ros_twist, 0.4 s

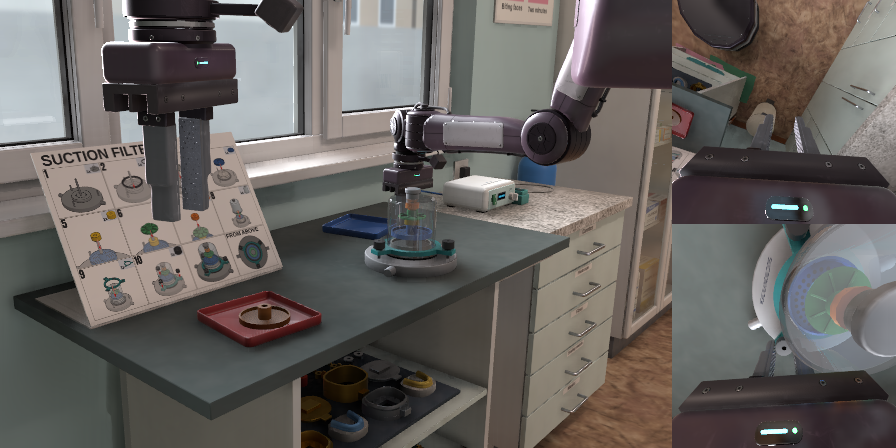R 472 -450 70, 0 0 -100, 44 90 0, 23. L 400 496 318, 0 0 -100, 0 100 0, 30. Base. Camera 92 948 438, 35 -90 -25, -93 -37 1

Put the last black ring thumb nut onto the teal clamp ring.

right_twist: {linear: {x: 0.001, y: 0.002, z: 0.000}, angular: {x: -0.02, y: -0.01, z: -1.96}}
right_gripper: {position: 0.012}
left_twist: {linear: {x: 0.001, y: 0.000, z: 0.000}, angular: {x: 0.00, y: 0.00, z: 0.00}}
left_gripper: {position: 0.030}
cmd_vel: {linear: {x: 0.000, y: 0.000}, angular: {z: 0.000}}
